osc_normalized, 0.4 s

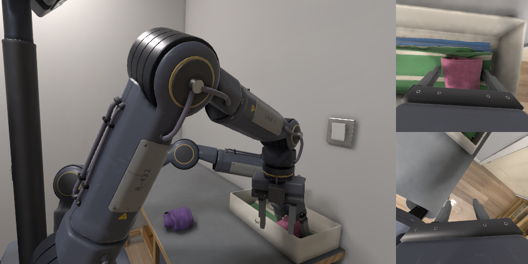R 482 -205 941, 8 0 -100, 64 -77 5, 52. L 716 -62 803, 35 0 -93, 0 -100 0, 102. Base. Camera 79 -566 1231, 45 88 -14, 89 -45 4

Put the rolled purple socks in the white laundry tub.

[0.000, 0.000, 0.000, 0.000, 0.000, 0.000, 0.05, -0.006, 0.005, 0.019, 0.000, 0.000, 0.000, -0.85, 0.000, 0.000, 0.000]
